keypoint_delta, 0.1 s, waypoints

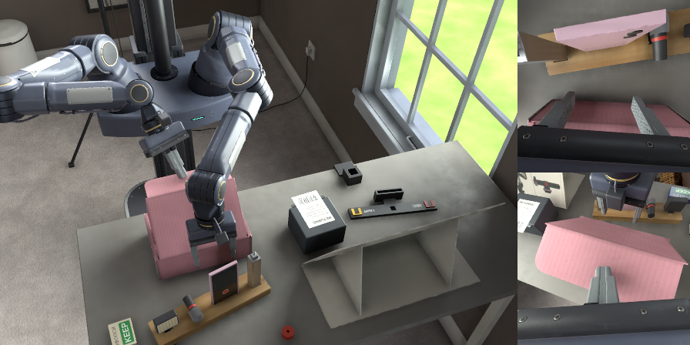R -189 978 940, 43 76 -48, -75 0 -67, 0. L -100 1088 764, 4 99 -12, -96 0 -29, 80. Base. Camera 1179, 1 72 69, 100 -1 0

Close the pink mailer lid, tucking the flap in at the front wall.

R501500500501500503495500497 L487518507500500499500500500 B500500500
